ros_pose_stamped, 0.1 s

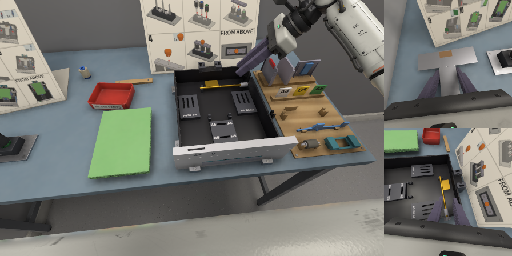R 608 -219 81, 17 54 -82, 96 -29 0, 30. L 395 767 12, 57 0 -82, 1 -100 0, 54. Base. Head -6 56. Camera 141 -7 443, 56 -5 -83, -10 -100 0
right_pose: {position: {x: 0.6080, y: -0.2190, z: 0.0814}, orientation: {x: -0.767, y: -0.568, z: -0.239, w: 0.176}}
right_gripper: {position: 0.0297}
left_pose: {position: {x: 0.3950, y: 0.7672, z: 0.0116}, orientation: {x: -0.954, y: -0.006, z: -0.300, w: 0.000}}
left_gripper: {position: 0.0536}
base: {forward: 0.0000, left: 0.0000, turn_left: 0.000}
head: {pan: -0.098, tilt: 0.978}

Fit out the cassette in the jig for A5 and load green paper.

right_pose: {position: {x: 0.6116, y: -0.2332, z: 0.0943}, orientation: {x: -0.809, y: -0.505, z: -0.255, w: 0.160}}
left_pose: {position: {x: 0.3950, y: 0.7672, z: 0.0106}, orientation: {x: -0.954, y: -0.006, z: -0.300, w: 0.000}}
left_gripper: {position: 0.0436}
